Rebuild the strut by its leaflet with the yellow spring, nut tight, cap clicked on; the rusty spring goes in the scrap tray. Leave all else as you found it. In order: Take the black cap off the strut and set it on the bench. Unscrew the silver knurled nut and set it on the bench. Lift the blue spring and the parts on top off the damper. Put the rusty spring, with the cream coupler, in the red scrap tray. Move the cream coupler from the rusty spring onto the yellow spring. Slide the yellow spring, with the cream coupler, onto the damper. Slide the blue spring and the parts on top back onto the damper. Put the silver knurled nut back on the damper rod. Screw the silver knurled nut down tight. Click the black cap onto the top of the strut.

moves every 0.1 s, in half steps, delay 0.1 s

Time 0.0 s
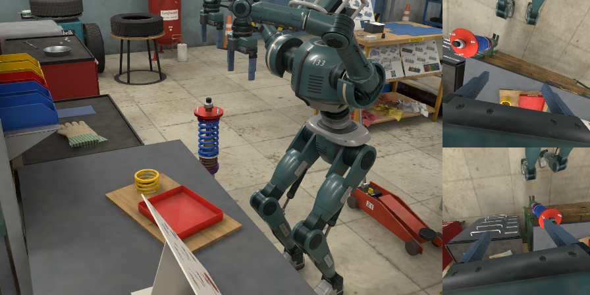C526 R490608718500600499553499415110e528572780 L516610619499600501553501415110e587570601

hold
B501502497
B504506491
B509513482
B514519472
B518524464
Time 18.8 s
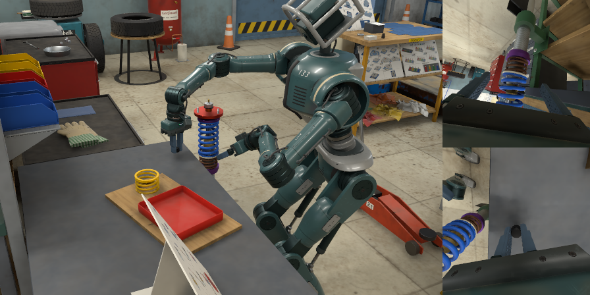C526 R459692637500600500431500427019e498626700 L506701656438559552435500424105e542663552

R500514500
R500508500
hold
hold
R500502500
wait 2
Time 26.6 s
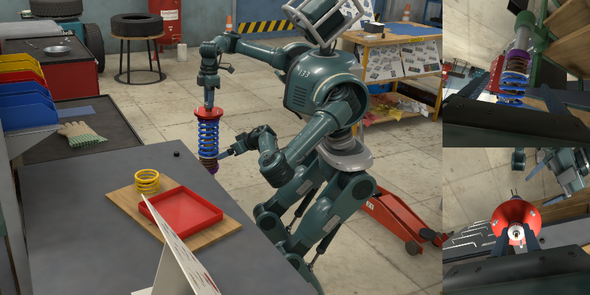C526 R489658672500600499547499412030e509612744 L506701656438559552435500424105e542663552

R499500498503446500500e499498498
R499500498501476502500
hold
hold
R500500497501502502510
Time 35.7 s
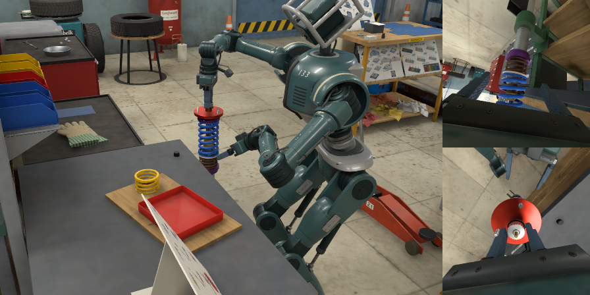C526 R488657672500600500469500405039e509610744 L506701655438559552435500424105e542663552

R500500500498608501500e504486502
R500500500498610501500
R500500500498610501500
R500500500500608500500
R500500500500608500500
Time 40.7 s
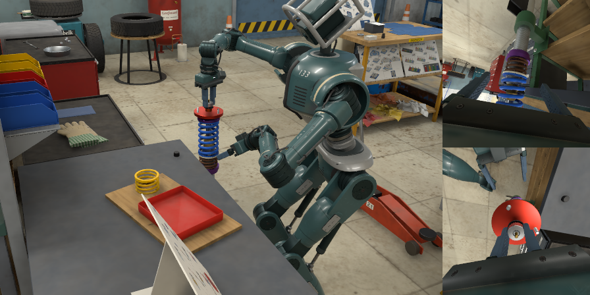C526 R489657672501600499442500419030e510609744 L506701655438559552435500424105e542663552

R496500501501392502500
R496500501501390502500e499502498
R496500501501390502500
R496500501501396502500
R496500501501412502500
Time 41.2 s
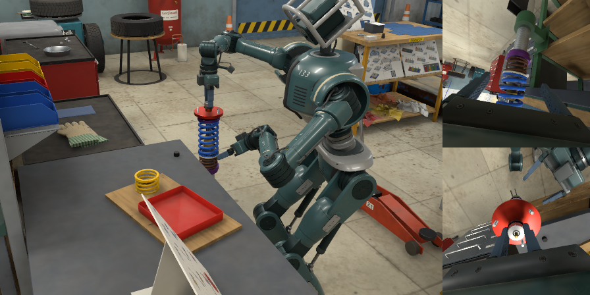C526 R489657672501600499540499408030e509612744 L506701655438559552435500424105e542663552

R496500498501434502500
R496500498501464502500
hold
hold
R500500500500500500500
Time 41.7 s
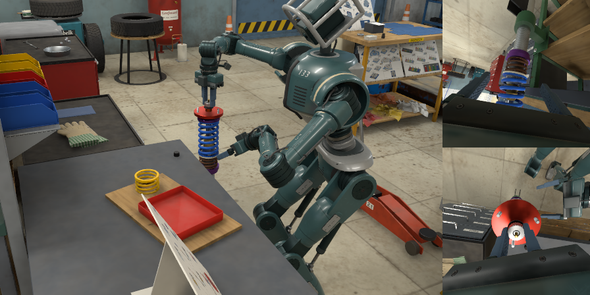C526 R489657672501600500573499432030e509613744 L506701656438559552435500424105e542663552

hold
hold
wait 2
R499500498500500500510
R499500498500500500509
hold
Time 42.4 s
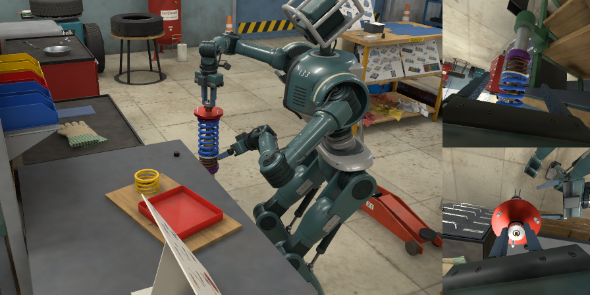C526 R489657672501600499574499432037e509613744 L506701655438559552435500424105e542663552

hold
R500500500501514502500
R498500501501540502500
R497500500500566503500
R497500500498590501500
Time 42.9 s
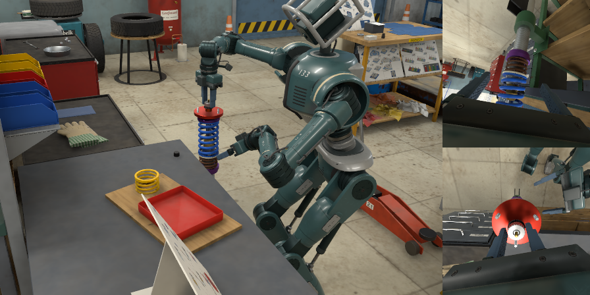C526 R488657672500600500558500418039e509613743 L506701655438559552435500424105e542663552

R500500500498604501500e503488500
R500500500500608500500
R500498500500608500500
R500500500498610501500
R500500500498610501500e503486500
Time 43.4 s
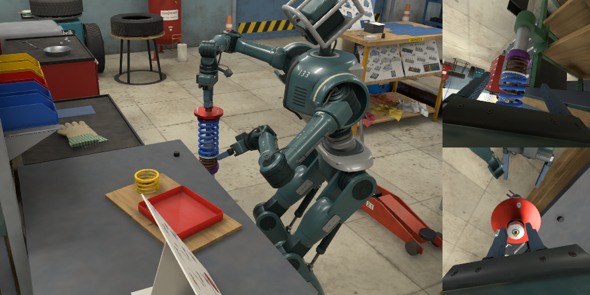C526 R488657672500600500463500407039e509611743 L506701655438559552435500424105e542664552

R500500500498608501500
R500500500498608501500
R500500500498610501500
R500500500497610500500e504488502
R500500500497608500500
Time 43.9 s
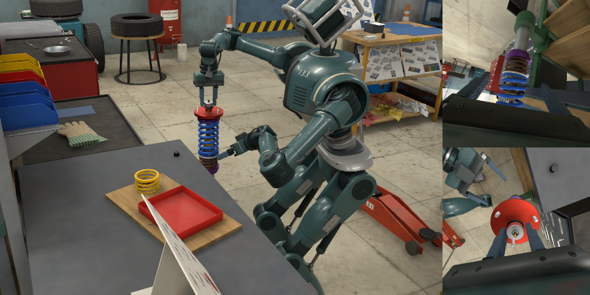C526 R488657672500600500401500485039e510608744 L506701655438559552435500424105e542663552

R501500502500608500500
R500500500500610500500
R500500500500610500500e503484497
R500500500498608501500
R500500500498608501500
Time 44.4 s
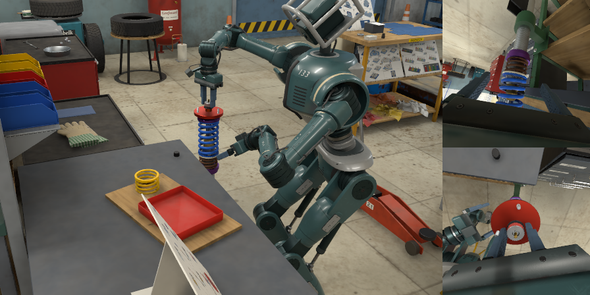C526 R488657672500600500437500578039e510605743 L506701655438559552435500424105e542663552

R500500500500608500500
R500500500500610500500e503484497
R500500500498610501500
R500500500498608501500
R500500500500608500500
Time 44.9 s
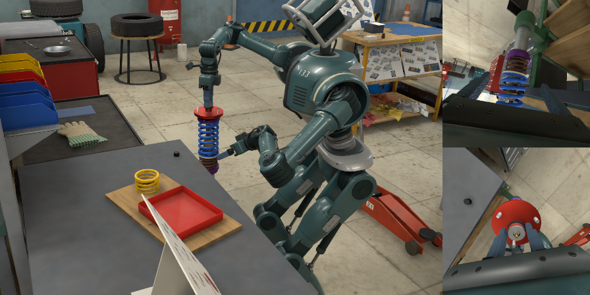C526 R488657672500600500536500593039e511602743 L506701655438559552435500424105e542663552

R500500500500610500500e505482496
R500498500500610500500
R500500500498600501500
R500500500498582501500
R501500502500556500500
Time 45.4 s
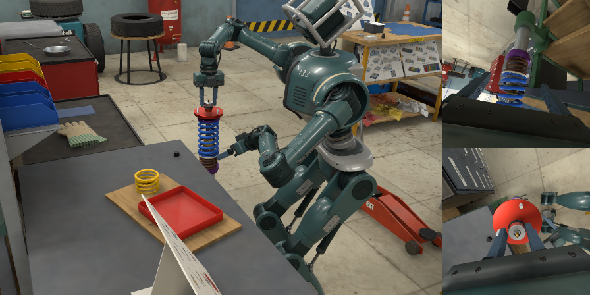C526 R488657672500600500598500522039e512598743 L506701655438559552435500424105e542663552

R500500500500526500500
hold
R500500500
hold
R500500500500500500482
R500500500
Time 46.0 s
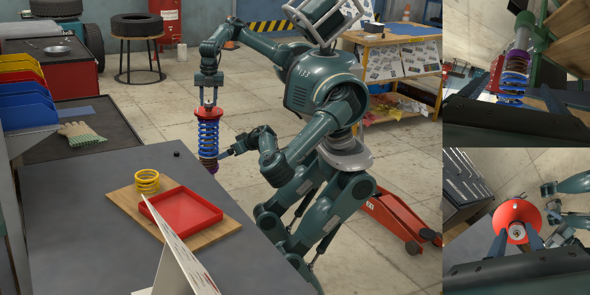C526 R488657672500600500600500504039e513597743 L506701655438559552435500424105e542663552

hold
hold
R497500500500488500500
R498500501500462500500
R498500501500434500500e498506501
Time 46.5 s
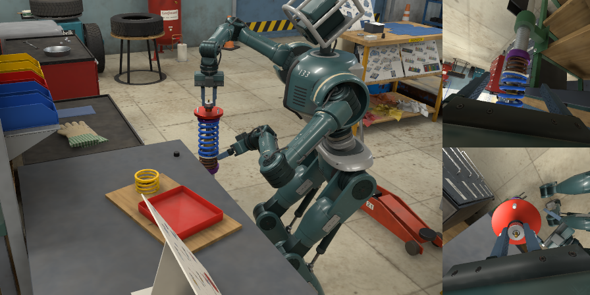C526 R489657672500600500600500507030e513598743 L506701655438559552435500424105e542663552

R498500501502410499500
R498500501502396499500
R498500501502392499500
R498500501502390499500e497508500
R498500501503390500500
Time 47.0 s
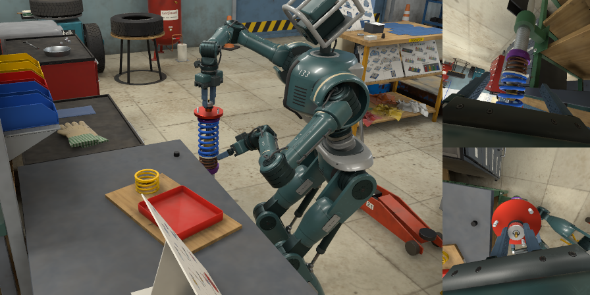C526 R489657672500600499561501579030e512601744 L506701655438559552435500424105e542663552

R498500501503392500500
R498500501503392500500
R498500501503390500500
R498500501503390500500
R498500501503390500500e497504497
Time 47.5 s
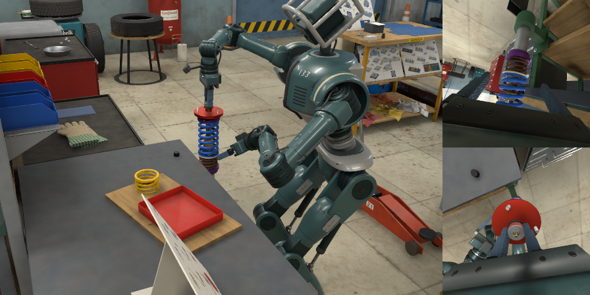C526 R488657672500600499462501593030e511605744 L506701655438559552435500424105e542663552

R498500501503392500500
R498500501504392502500
R498500501504390502500
R498500501501390502500
R498500501501392502500e499502498
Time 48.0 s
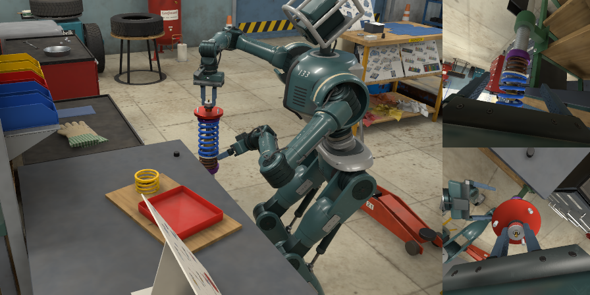C526 R489657672501600499401501514030e510608744 L506701655438559552435500424105e542663552

R498500501501392502500
R498500501501390502500
R498500501501390502500
R498500501501390502500
R498500501501390502500
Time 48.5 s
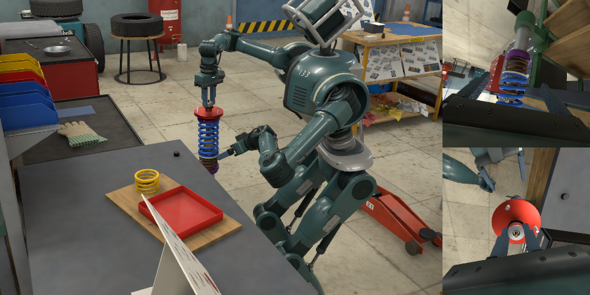C526 R489657672501600499438500422030e509610744 L506701655438559552435500424105e542663552

R497500500501390502500e499502498
R497500500501392502500
R497500500501392502500
R497500500501400502500
R497500500501416502500
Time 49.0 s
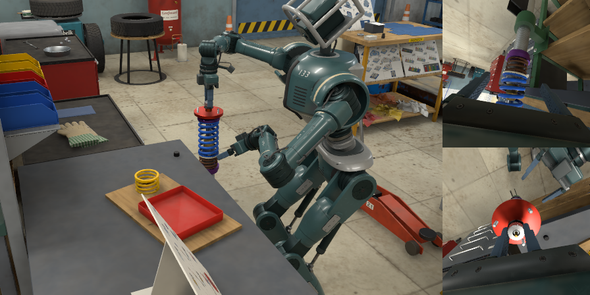C526 R489657672501600500536499407030e509613743 L506701655438559552435500424105e542663552

R497500500501442502500
R497500500501474502500
hold
hold
R500500500500500500500
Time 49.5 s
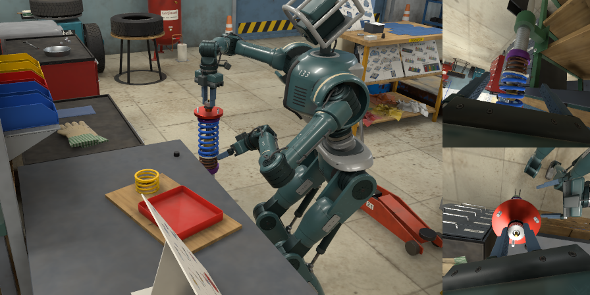C526 R489657672501600500573499432030e508614743 L506701655438559552435500424105e542663552

hold
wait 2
R500500500500500500510
R500500500500500500509
hold
hold
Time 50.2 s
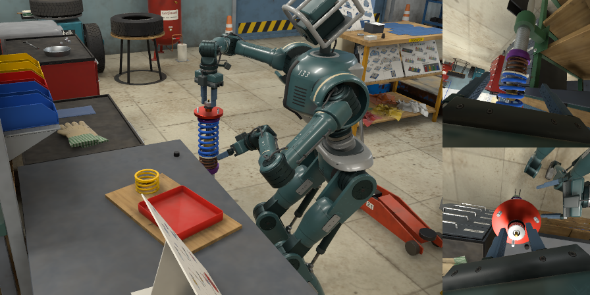C526 R489657672501600500573499432038e508614743 L506701655438559552435500424105e542663552

R500500500500502500500
R499500498501522502500
R497500500500550503500
R498500501498578501500
R501500502500598500500
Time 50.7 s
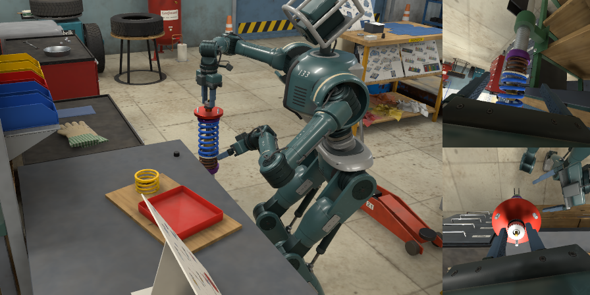C526 R488657672500600500553500415039e508614743 L506701655438559552435500424105e542663552

R500500500500606500500e502488499
R499500498498608501500
R500500500498608501500
R501500502500610500500
R500500500498610501500e503486500
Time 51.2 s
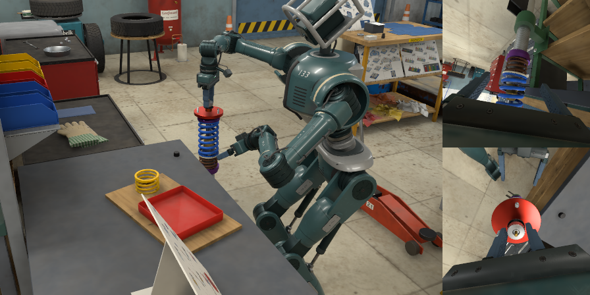C526 R488657672500600500455500410039e509612743 L506701655438559552435500424105e542664552

R502500499498608501500
R500500500497608500500
R500500500498610501500
R500500500500610500500e503486500
R500500500500608500500
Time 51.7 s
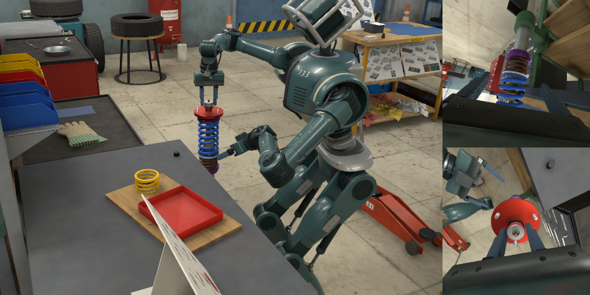C526 R488657672500600500400500494039e509609744 L506701655438559552435500424105e542663552

R500500500498608501500
R500500500498608501500
R500498500498610501500e504484499
R500500500498610501500
R500500500500608500500
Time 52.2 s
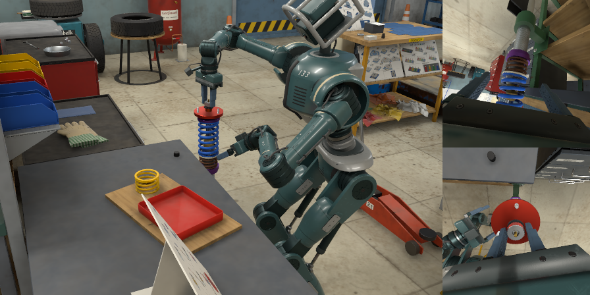C526 R488657672500600500444500583039e510606744 L506701655438559552435500424105e542664552

R500500500500608500500
R500500500498610501500e504484499
R500500500498608501500
R500500500500596500500
R500500500500582500500
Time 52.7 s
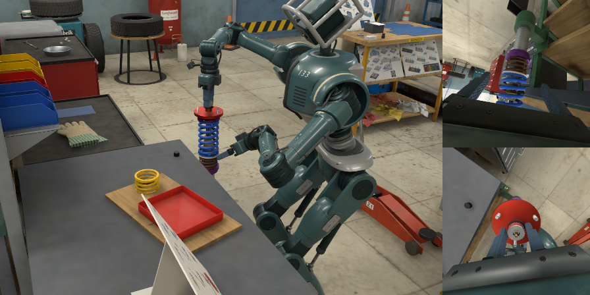C526 R488657672500600500542500591039e511602744 L506701655438559552435500424105e542663552

R500500500500552500500
R500500500500520500500
hold
hold
R500500500500498500482
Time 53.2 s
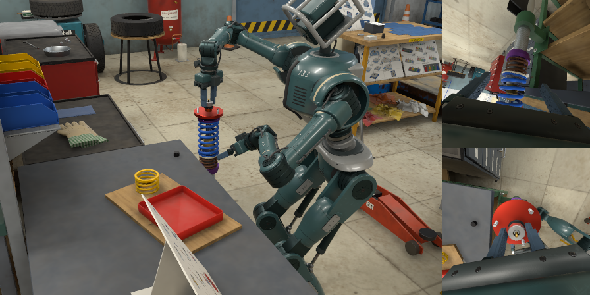C526 R488657672500600500569500573039e511601743 L506701655438559552435500424105e542663552

hold
hold
hold
hold
R500500500500480500500
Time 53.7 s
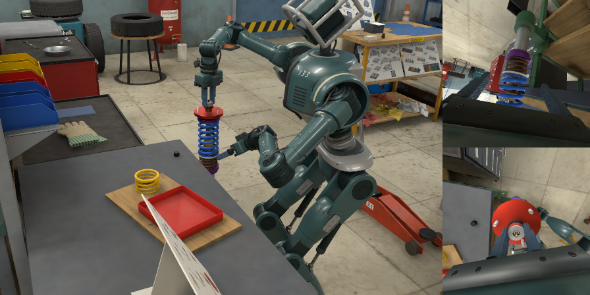C526 R488657672500600500568500573030e511601743 L506701655438559552435500424105e542663552

R500500500500450500500
R500500500500422500500e499504498
R500500500500402500500
R500500500502394499500
R500500500502390499500
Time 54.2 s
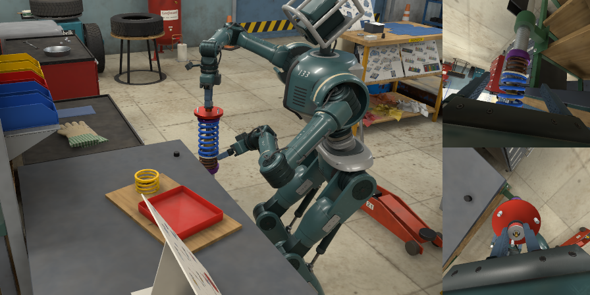C526 R488657672500600500510500600030e511603744 L506701655438559552435500424105e542664552

R500500500502390499500
R500500500502392499500e497508500
R500500503502392499500
R500500503503390500500
R500500503503390500500
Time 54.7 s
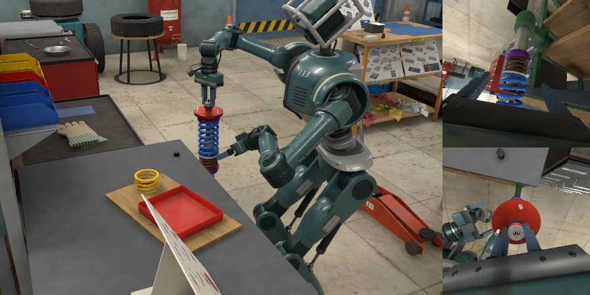C526 R488657672500600499419501558030e510607744 L506701655438559552435500424105e542663552

R500500503503392500500e497504497
R498500501503392500500
R497500503503392500500
R497500503504390502500
R497500503504390502500
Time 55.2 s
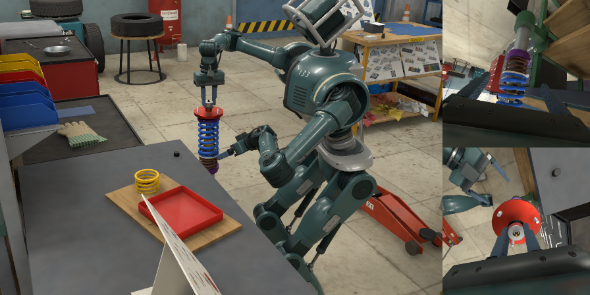C526 R489656672501600499409500459030e510609744 L506701655438559552435500424105e542663552

R497500503504392502500
R497500503503392500500e499502498
R496500501501390502500
R496500501501390502500
R496498501501392502500
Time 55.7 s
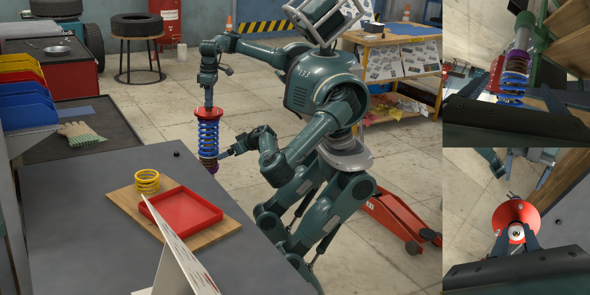C526 R489656672501600499490499401030e509612744 L506701655438559552435500424105e542664552

R496498501501392502500
R497498500501402502500e499502498
R497496500501420502500
R497496500501450502500
R497498500501480502500
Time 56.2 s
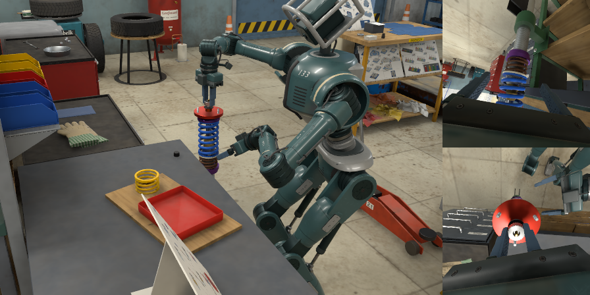C526 R489656672500600500570500428030e508614743 L506701655438559552435500424105e542664552

R497500500
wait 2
R497498500
R497494500
R497486500498514501500
R499478498498536501500
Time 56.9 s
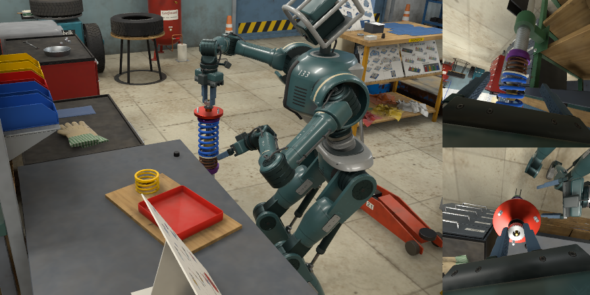C526 R489655672500600500572500431030e508614743 L506701655438559552435500424105e542664552

R497472500500562500500
R499468498500582500500e502474496
R490468495498592501500e502470493
R475470489498594501500
R459480485500594500500
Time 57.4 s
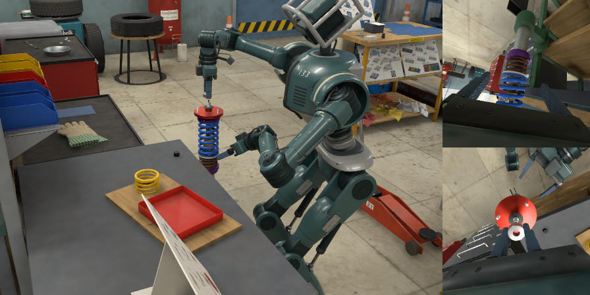C526 R487647671500600500512500401030e509608742 L506701655438559552435500424105e542663552

R450494482500594500500
R446504480498594501500
R445510478498594501500e489490468
R449518480500594503500
R452524480500594503500
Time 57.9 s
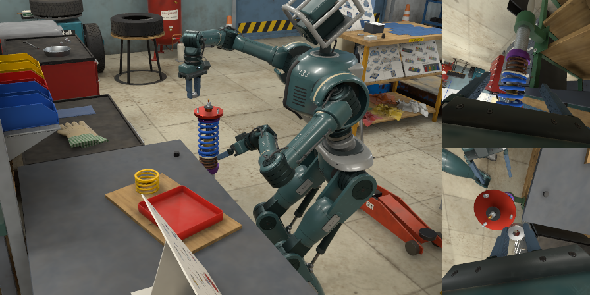C526 R473647666501600500429501430030e505605733 L506701655438559552435500424105e542663552

R455534483498594501500
R459538485498594501500
R461542485500594503500
R464544486500594503500
R466546487498594501500
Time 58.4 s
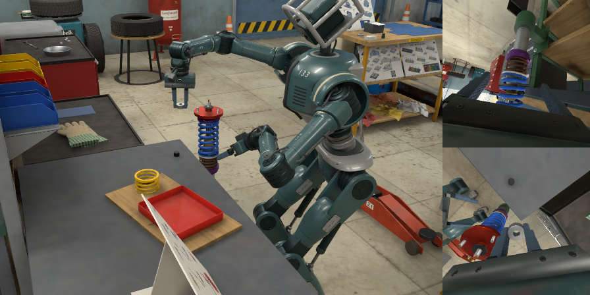C526 R461657661500600500401500512030e502608725 L506701655438559552435500424105e542663552

R467548489498594501500e492512475
R471548488498594501500
R474550488500594503500
R478554492501594502500
R482554494500594500500
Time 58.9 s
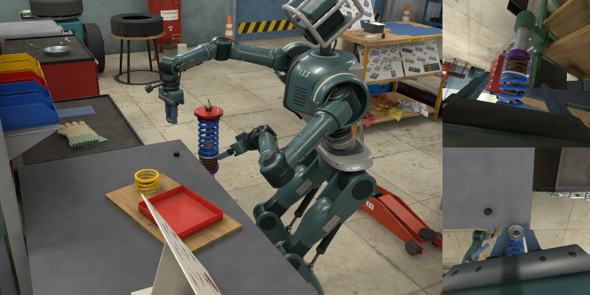C526 R453671658500600500448500586030e499612718 L506701655438559552435500424105e542663552

R486556496498594501500
R495558497498594501500
R497558500498594501500
R499558498500592503500
R500546500500580500500
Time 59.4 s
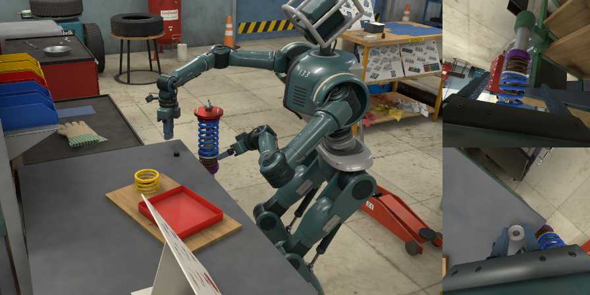C526 R450687657500600500535500594030e498620714 L506701655438559552435500424105e542663552

R500530500500560500500
R500518500500536500500
R500512500
R500510500
R502510499
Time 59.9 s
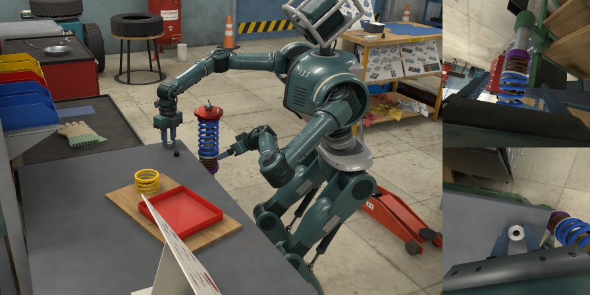C526 R450694657500600500568500573030e498624713 L506701655438559552435500424105e542663552

R500506500
R500504500
hold
hold
R500504500500500500540
R500502500500500500540
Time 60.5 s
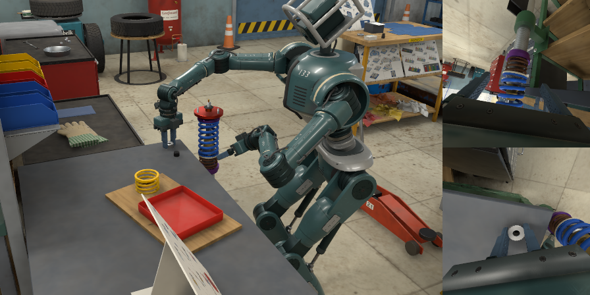C526 R450695657500600500568500573030e498624713 L506701655438559552435500424105e542663552

R500502500500500500540
R500502500500500500540
R500502500500500500540
R500502500500500500539
Re499494498
